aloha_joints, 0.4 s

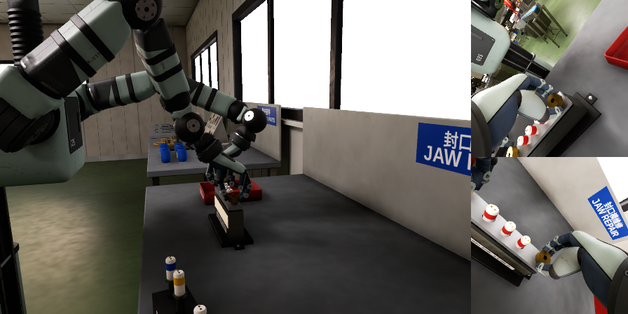R joints 135 2 36 118 40 15 19, 495 -82 980, 1 1 -100, 100 -8 1, 22, tips 14 23 104, 20 58 106, 6 57 105, -9 37 47. L joints 109 -7 12 52 -40 -96 -130, 496 82 976, -1 -1 -100, 100 -9 -1, 21, tips 12 -22 104, 20 -57 105, 5 -55 104, -8 -36 47. Torso joints 769. Base. Camera 320 -897 1231, 21 96 -18, 97 -22 -3
[1.902, -0.118, 0.210, 0.905, -0.704, -1.672, -2.271, 0.26, 0.012, -0.022, 0.104, 0.020, -0.057, 0.105, 0.005, -0.055, 0.104, -0.008, -0.036, 0.047, 2.359, 0.041, 0.634, 2.067, 0.698, 0.260, 0.338, 0.28, 0.014, 0.023, 0.104, 0.020, 0.058, 0.106, 0.006, 0.057, 0.105, -0.009, 0.037, 0.047, 0.769, 0.000, 0.000, 0.000]

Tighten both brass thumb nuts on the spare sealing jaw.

[1.903, -0.290, -0.006, 0.859, -0.958, -1.711, -2.517, 0.08, 0.015, -0.036, 0.100, 0.019, -0.049, 0.104, 0.005, -0.049, 0.103, -0.008, -0.036, 0.047, 2.284, -0.143, 0.730, 1.886, 1.032, -0.025, 0.873, 0.09, 0.015, 0.034, 0.101, 0.019, 0.049, 0.103, 0.005, 0.051, 0.103, -0.009, 0.037, 0.047, 0.771, 0.000, 0.000, 0.000]
